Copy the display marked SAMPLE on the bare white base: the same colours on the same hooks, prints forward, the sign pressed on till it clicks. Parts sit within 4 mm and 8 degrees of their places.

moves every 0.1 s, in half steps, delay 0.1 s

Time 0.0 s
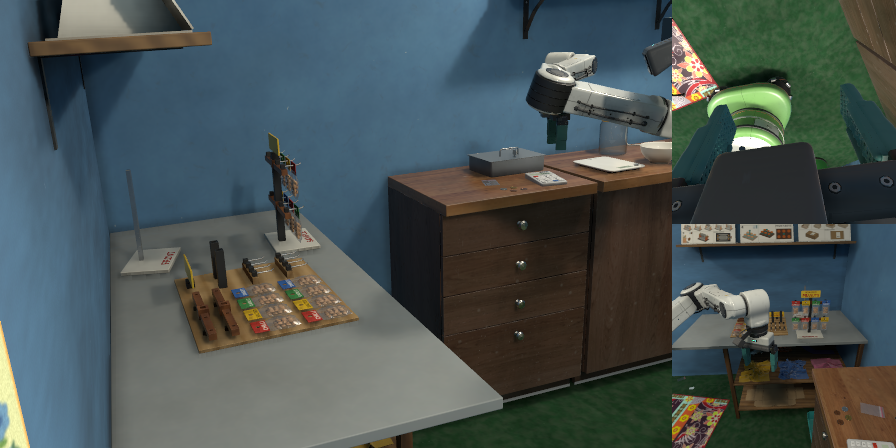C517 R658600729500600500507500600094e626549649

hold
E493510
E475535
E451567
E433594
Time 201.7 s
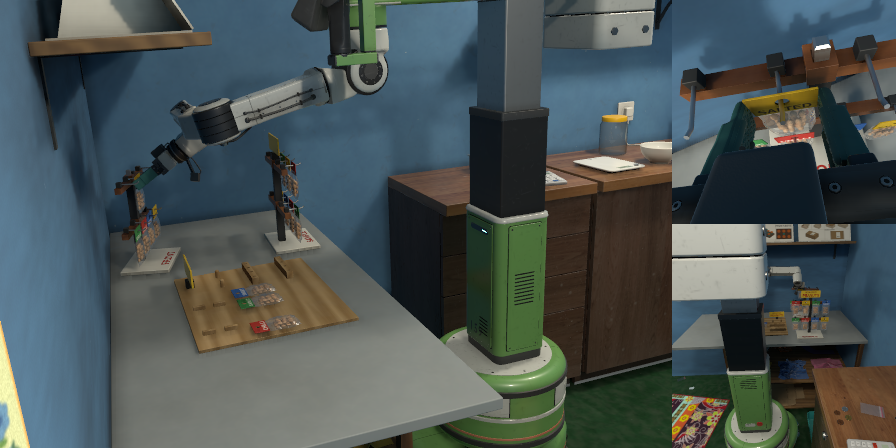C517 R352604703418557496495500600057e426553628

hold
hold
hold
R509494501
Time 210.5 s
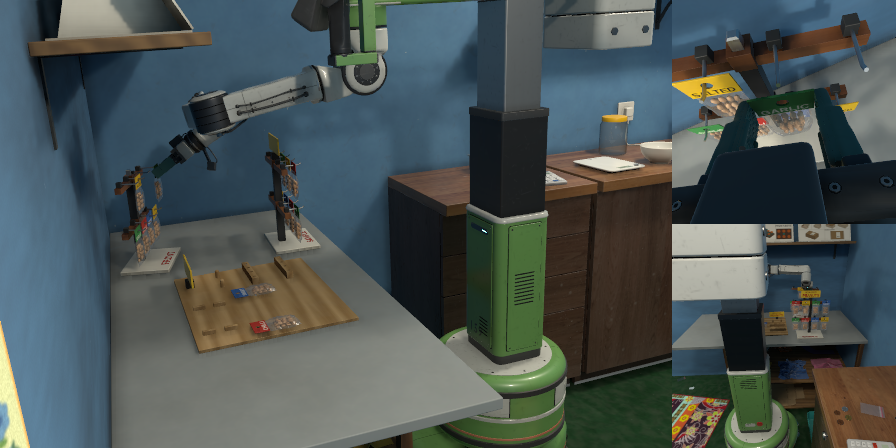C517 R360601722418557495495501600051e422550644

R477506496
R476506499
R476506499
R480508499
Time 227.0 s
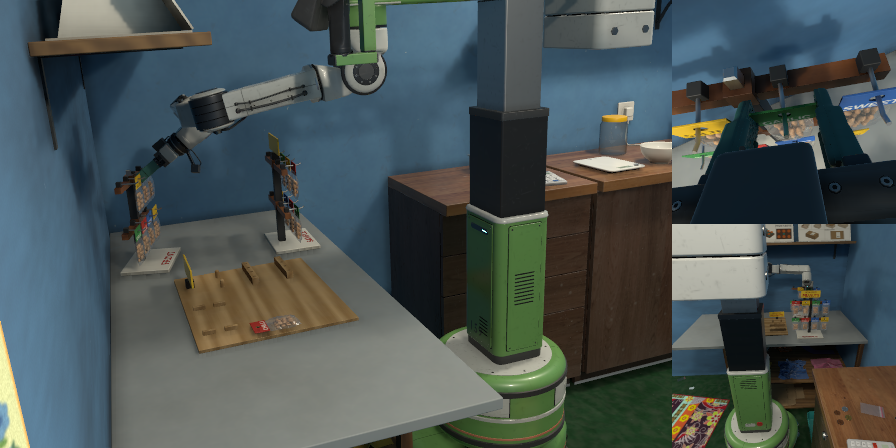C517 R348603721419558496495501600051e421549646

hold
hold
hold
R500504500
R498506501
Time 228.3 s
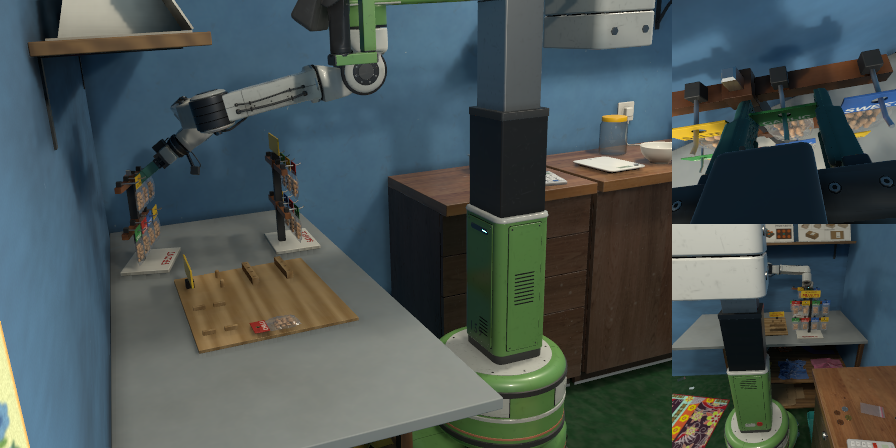C517 R348603721418557495495501600051e421549647

hold
hold
hold
R504496500
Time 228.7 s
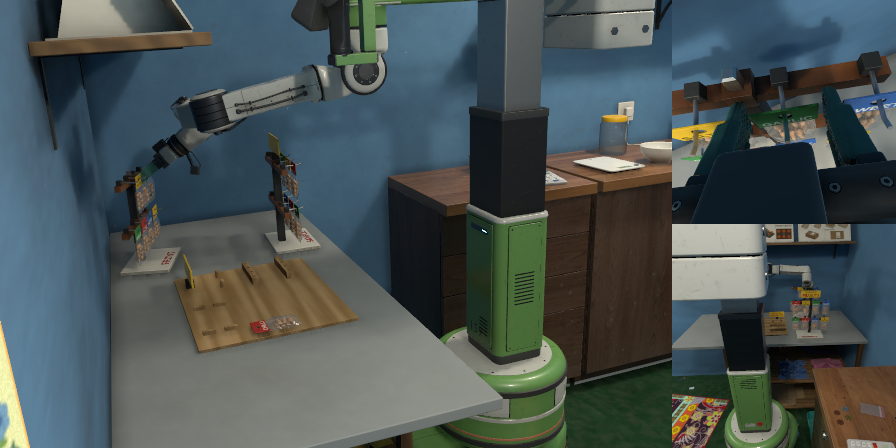C517 R348603721418557495495501600064e421549647

R520486501
R537474500
R544462497e499478481
R542454487e498468475
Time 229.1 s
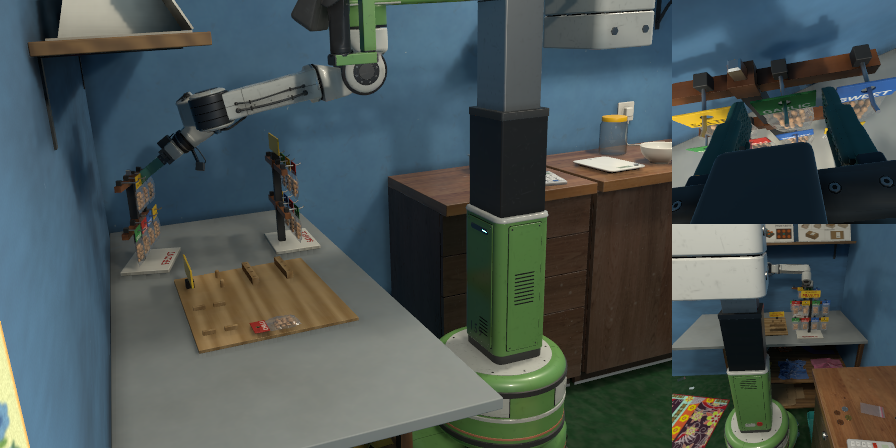C517 R353600721418557496495501600064e421548645

R535442464501500497500
R523450445500502496500
R505490433500502494500
R494530436e518510443
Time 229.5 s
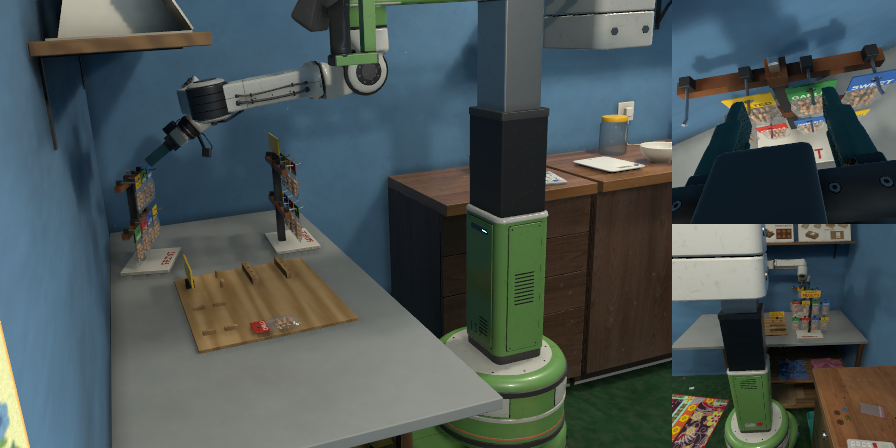C517 R360590713419559497497501600064e422542636

R492538449500500500500e516516459
R499528470500502504500e511512474
R503514486
hold
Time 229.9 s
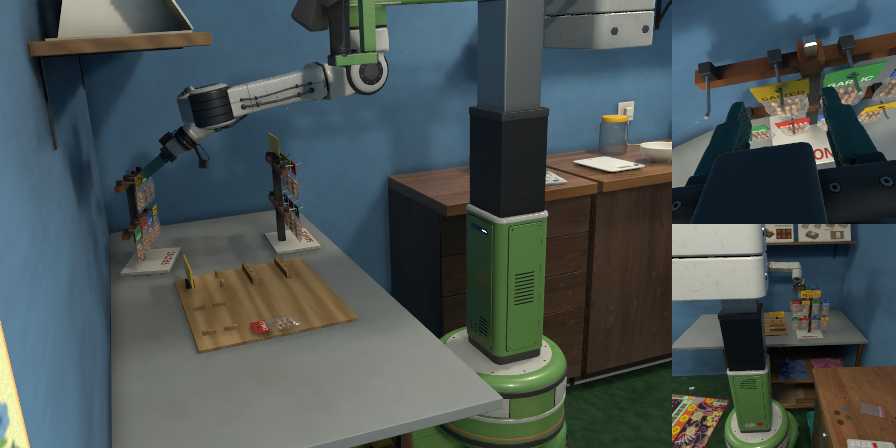C517 R359597704419559497497501600064e425544626

hold
R500500500
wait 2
R491506499500498500500
R479514496503494501500
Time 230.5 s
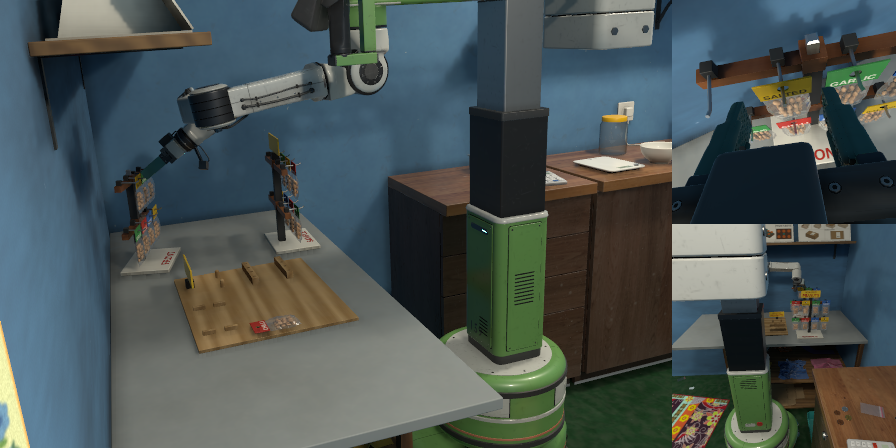C517 R359597703419559497497501600064e425545626

R471518497
R471518499500498500500
R474518500
R476518499
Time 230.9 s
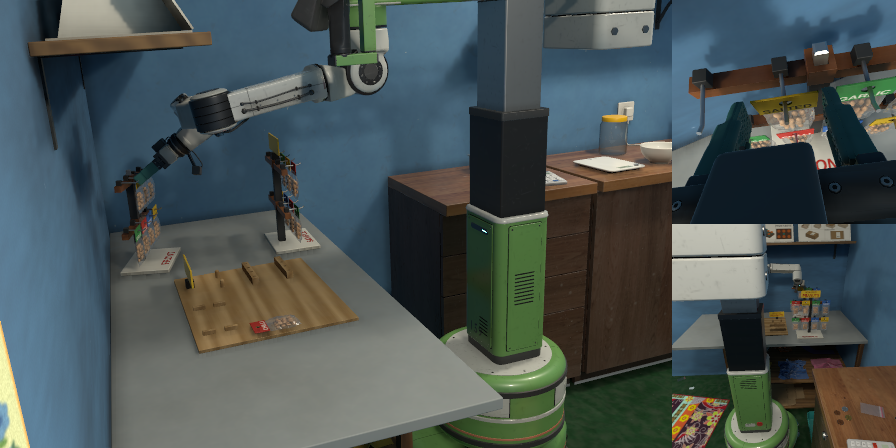C517 R353601703419559495494500600064e425547628

R482512499
hold
hold
R500498500500500500486
hold
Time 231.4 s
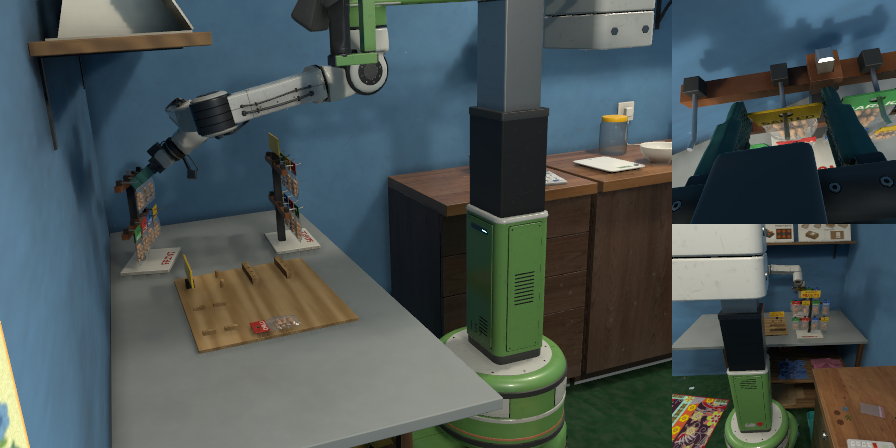C517 R350603703419559495494501600064e425549629

hold
hold
hold
R502500499
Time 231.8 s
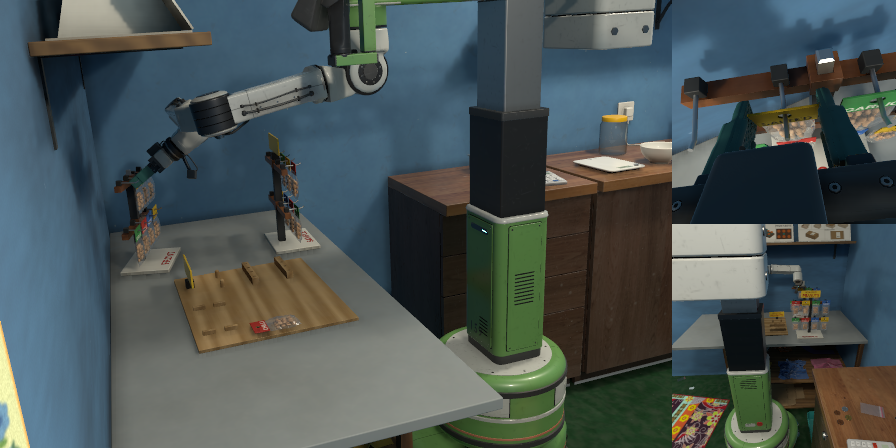C517 R350603702419559495494501600053e425549629

hold
R500498500e498492501
R501494502
R501492502501500502500
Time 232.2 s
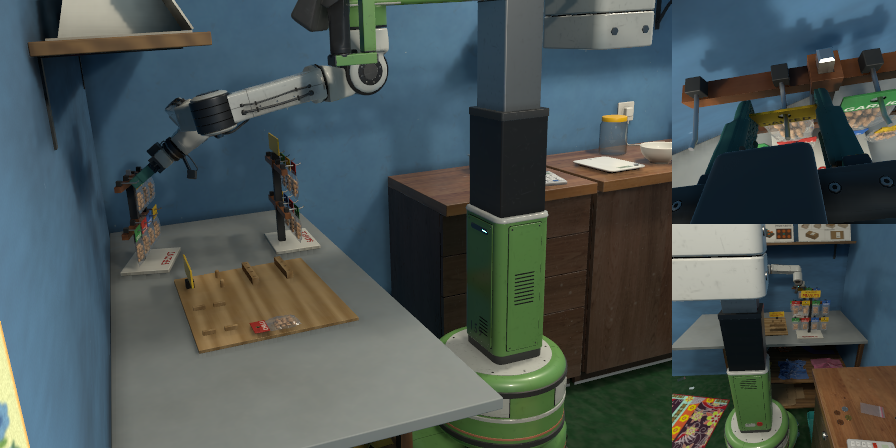C517 R350603702419559495494501600052e425548629

R503492501500500504500
hold
R500498500
hold
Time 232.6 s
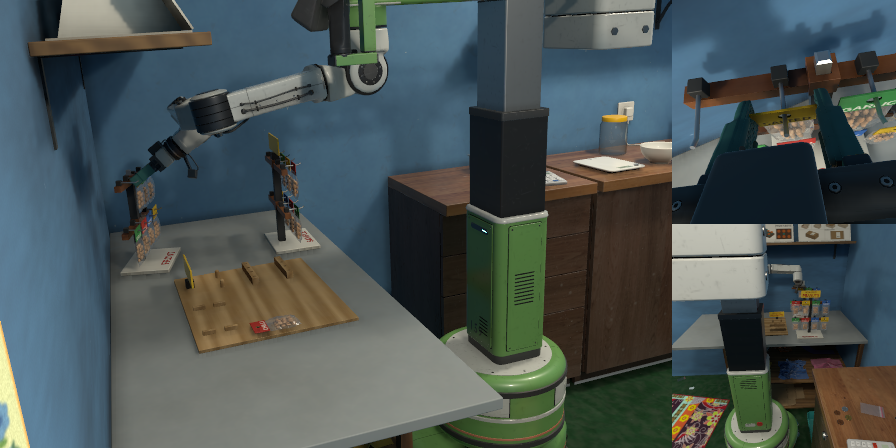C517 R350602703418557495494501600052e425548629

hold
R500504500
R499506498
R500506500
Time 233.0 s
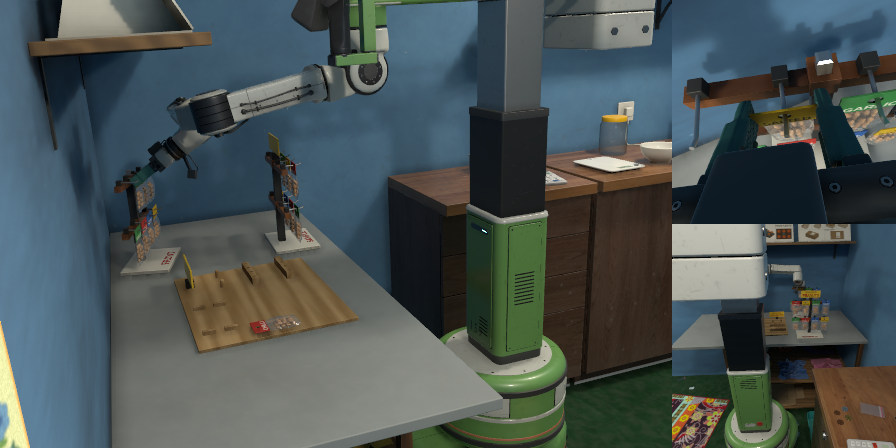C517 R350602703418557495494501600052e425548629

R500502500
hold
hold
R500498500500500500512
hold
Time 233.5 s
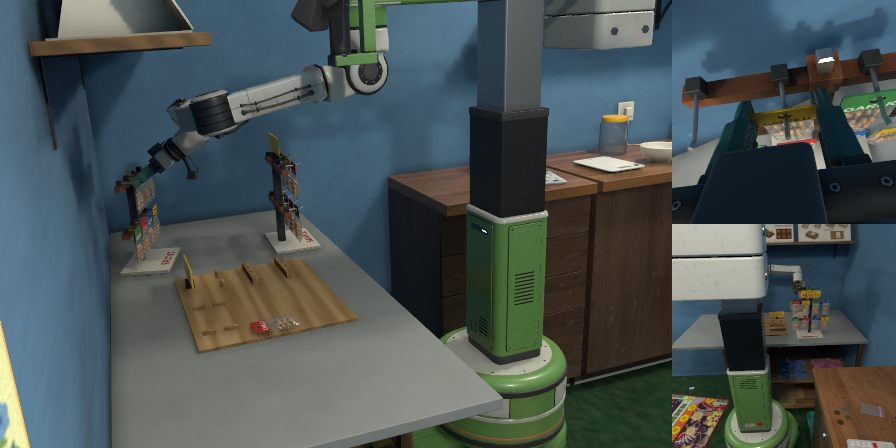C517 R350603702418557495494501600052e425549629

hold
hold
hold
hold
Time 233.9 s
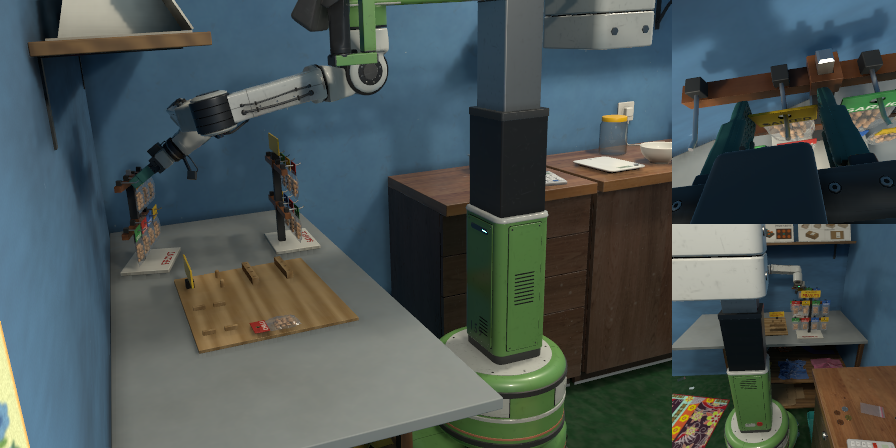C517 R350603702418557495494501600062e425549629

R511492500
R529480501
R546478501501500497500e503488486
R558486498503500490500e504488483
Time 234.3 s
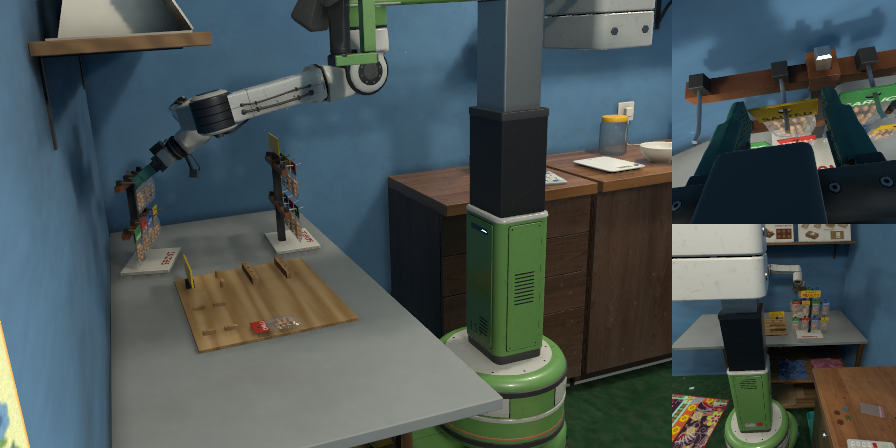C517 R352601703418557495494501600064e425548628

R568508492503498481500e507496480
R575536483506496472500e513512473
R581554470507496465500
R582558458506496461500
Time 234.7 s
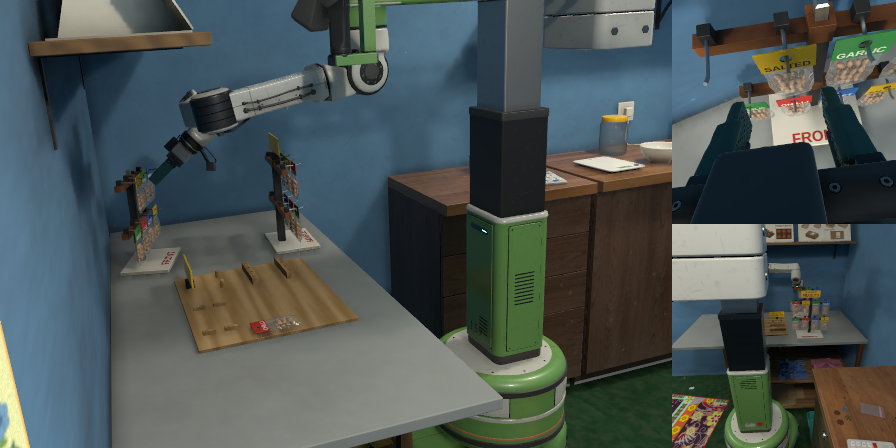C517 R366602701426567496493498600064e427547623

R580552442506496461500
R577548428508494460500e545520430
R569542414508494462500e553510423
R561534404508494467500
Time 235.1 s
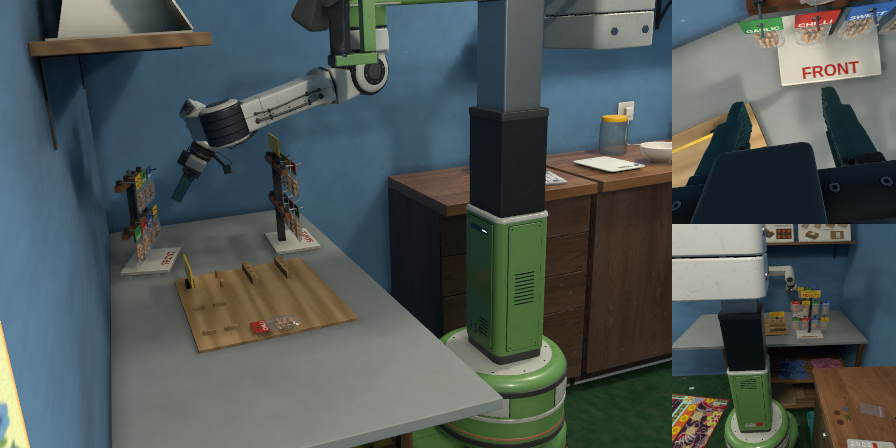C517 R383614689447585498489496599064e435553611

R551524397506494472500
R543518392505494474500e573502423
R538516390505494474500e574494427
R539516389505492474500e575494435
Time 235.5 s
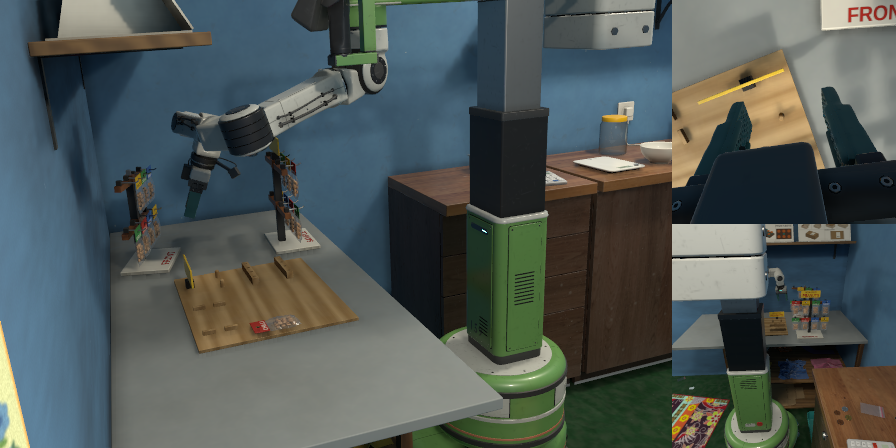C517 R394619668467594500484494598064e449554593

R541518393505494474500e575498444
R544520396505494474500e573498451
R549524396505494474500e572500458
R552528399505496474500e569500463
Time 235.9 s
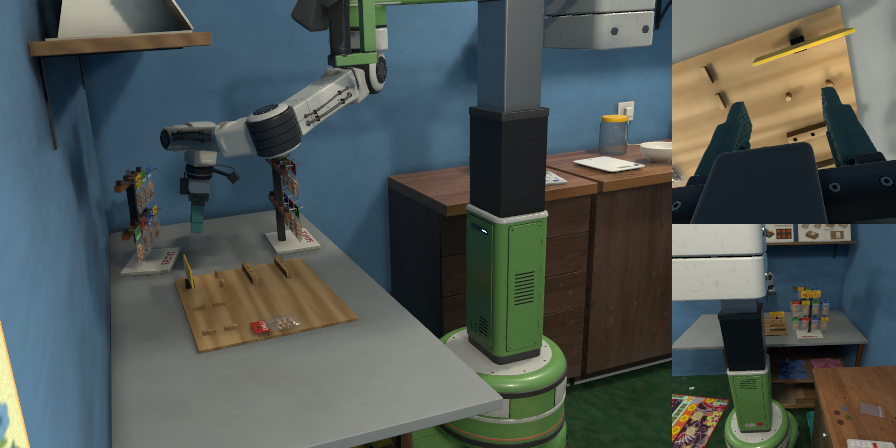C517 R403623645485599503478494597064e465554581

R554530403506496472500e562502471
R556534404505496470500e554506478
R561536406505496470500e549506482
R566540411505496470500
